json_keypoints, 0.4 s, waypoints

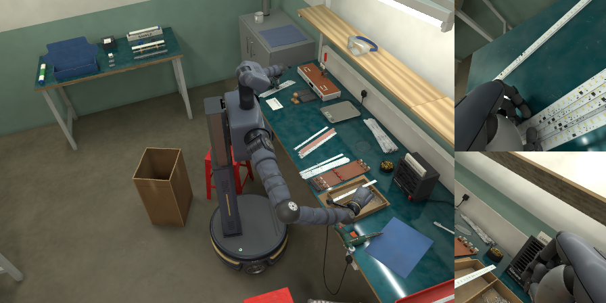R 542 -366 891, 53 47 -71, 53 47 71, 0, tips 21 44 80, 17 48 124, 6 43 74, -10 41 66, -22 39 60. L 351 785 759, 7 -13 -99, 49 -86 15, 6, tips 17 -31 106, 18 -63 108, 6 -43 74, -10 -40 66, -21 -39 60. Base. Camera -104 -1379 2293, 1 72 -70, 99 -11 -10
{"right": {"points": [477.9, -421.8, 976.2, 536.6, -370.5, 884.4, 547.1, -361.1, 898.6], "thumb": [21.2, 43.8, 80.3], "index": [17.4, 47.7, 124.1], "middle": [6.0, 43.4, 74.4], "ring": [-10.1, 40.6, 66.0], "little": [-22.4, 38.9, 59.8]}, "left": {"points": [341.7, 800.9, 877.6, 357.1, 774.0, 760.9, 344.2, 796.8, 757.0], "thumb": [17.4, -31.5, 106.0], "index": [17.8, -62.6, 107.8], "middle": [6.1, -43.3, 74.5], "ring": [-10.0, -40.1, 65.8], "little": [-21.3, -38.9, 59.7]}, "base": [0.0, 0.0, 0.000]}

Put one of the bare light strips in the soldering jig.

{"right": {"points": [478.0, -421.5, 976.3, 536.7, -370.3, 884.5, 547.2, -360.9, 898.6], "thumb": [21.2, 43.8, 79.9], "index": [17.3, 47.8, 124.2], "middle": [5.8, 43.7, 74.7], "ring": [-10.0, 40.6, 65.9], "little": [-22.2, 39.0, 60.1]}, "left": {"points": [340.3, 803.5, 875.9, 357.4, 773.5, 760.2, 344.5, 796.5, 755.4], "thumb": [17.3, -31.1, 105.9], "index": [17.7, -62.7, 107.8], "middle": [6.1, -43.3, 74.6], "ring": [-10.0, -40.1, 65.6], "little": [-21.1, -39.0, 59.8]}, "base": [-0.2, 0.0, 0.000]}
